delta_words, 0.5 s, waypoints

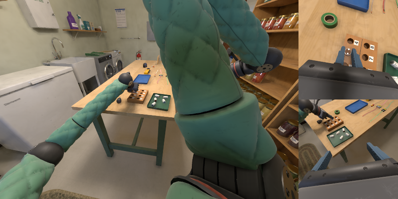R 304 202 508, -55 59 59, 67 -12 74, 110. L -128 380 738, 10 71 70, 99 0 -15, 20. Camera 429, 0 54 84, 100 0 0

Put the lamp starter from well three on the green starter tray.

R right 0 tipaway 0 L up 7 tipaway 0 close 6
